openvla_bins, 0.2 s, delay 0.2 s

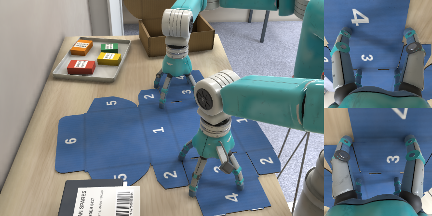R 42 -45 978, 1 80 60, 82 34 -46, 126, tips 0 -72 123, 74 0 123, 0 72 123, -75 0 122. L 106 138 741, 1 78 63, -59 51 -62, 126, tips 0 72 123, 73 0 123, 0 -72 123, -74 0 123. Base. Camera 573, 0 -79 -61

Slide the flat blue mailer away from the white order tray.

128 128 128 128 128 128 237 128 132 129 124 128 129 128 121 131 129 128 128 128 128 128 128 128 128 255 128 128 128 128 128 128 128 128 128 129 128 128 128 128 128
